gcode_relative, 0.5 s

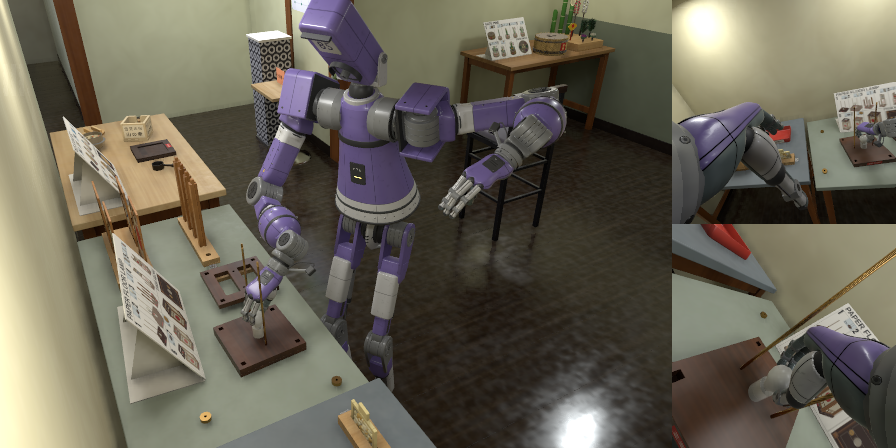R 479 -77 96, 18 -23 -96, 98 -5 20, 33, tips 11 22 124, 24 71 125, 6 70 125, -10 41 57. L 288 400 490, 17 -38 -91, -95 20 -26, 96, tips 15 12 123, 21 -106 124, 4 -106 125, -13 -107 122. Base. Camera 1375 747 1095, -73 -45 -51, -52 85 -2

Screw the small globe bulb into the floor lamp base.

T1 G91 G1 X0.2 Y0.3 Z-0.1 A-0.6 B0.0 C-30.1 S36.0
T1 M100 (thumb) -3.1 -16.0 2.7
T1 M100 (index) 0.4 7.8 1.0
T1 M100 (middle) 0.3 8.8 2.3
T1 M100 (ring) 0.0 0.0 1.2
